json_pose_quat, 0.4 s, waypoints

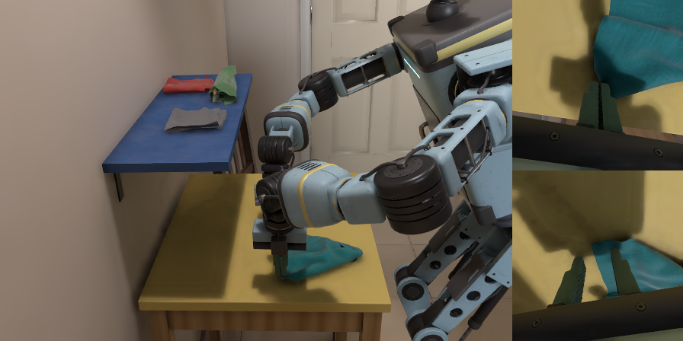R 480 114 21, -2 26 -96, -99 -10 -1, 33. L 470 290 35, 1 -9 -100, -100 4 -1, 2. Base. Camera 435 1187 715, 8 -90 -44, -100 -6 -5
{"right": {"position": [0.480, 0.114, 0.021], "rotation": [0.092, -0.736, 0.664, 0.095], "gripper": 0.033}, "left": {"position": [0.470, 0.290, 0.035], "rotation": [0.028, 0.691, -0.722, 0.033], "gripper": 0.002}, "base": [0.000, 0.000, 0.000]}

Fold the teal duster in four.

{"right": {"position": [0.480, 0.115, 0.019], "rotation": [0.093, -0.734, 0.665, 0.102]}, "left": {"gripper": 0.003}}
